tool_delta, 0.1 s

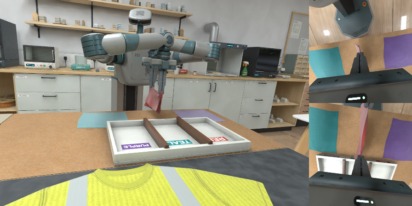R 45 175 988, 0 100 0, 96 0 28, 3. L -5 172 1157, 0 100 0, 96 0 28, 2. Base. Camera 343, 1 23 97, 100 -6 0

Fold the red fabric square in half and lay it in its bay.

R499500488500500500503 L500501488500500500503 B500500500
